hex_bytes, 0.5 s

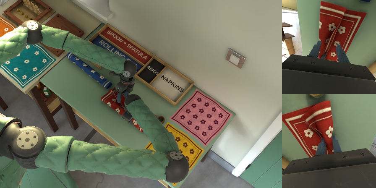R -45 1792 803, -6 100 5, -64 0 -77, 21. L -97 1738 900, -18 93 -31, 60 35 72, 50. Base. Camera 1809, 0 88 47, 100 0 0

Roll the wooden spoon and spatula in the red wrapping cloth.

800800800800800800E557D36E28854FA7DB82A72E800800800
